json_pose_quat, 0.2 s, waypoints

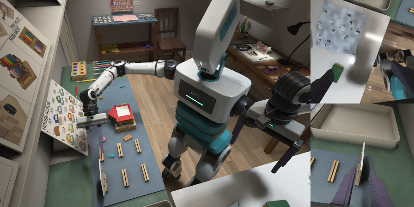R 596 -168 173, 33 67 -66, 90 -44 0, 30. L 287 334 403, 0 0 -100, 0 -100 0, 128. Base. Camera 767 374 912, -53 -54 -65, -73 68 3
{"right": {"position": [0.596, -0.168, 0.173], "rotation": [0.215, -0.775, -0.481, -0.348], "gripper": 0.030}, "left": {"position": [0.287, 0.334, 0.403], "rotation": [0.001, 1.000, 0.002, 0.001], "gripper": 0.128}, "base": [0.000, 0.000, 0.000]}

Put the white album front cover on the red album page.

{"right": {"position": [0.596, -0.168, 0.172], "rotation": [0.216, -0.775, -0.481, -0.348]}}
